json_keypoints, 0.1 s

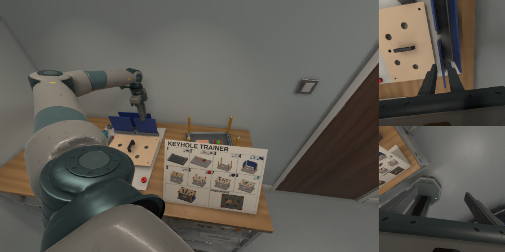R 467 -233 502, 0 0 -100, 0 -100 0, 128. L 393 790 164, 0 0 -100, 74 67 0, 26. Base. Head 47 41. Camera 111 64 723, 51 55 -66, 74 -68 0
{"right": {"points": [467.0, -233.1, 622.0, 466.8, -158.8, 502.2, 466.8, -306.8, 501.8]}, "left": {"points": [393.3, 789.4, 284.3, 410.0, 805.2, 164.2, 375.6, 774.3, 164.3]}, "base": [0.0, 0.0, 0.000], "head": [0.828, 0.715]}

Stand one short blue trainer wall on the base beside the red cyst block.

{"right": {"points": [466.9, -233.2, 621.9, 466.9, -158.8, 502.2, 466.8, -306.8, 501.7]}, "left": {"points": [393.6, 789.2, 268.3, 410.2, 805.2, 148.3, 375.8, 774.3, 148.4]}}
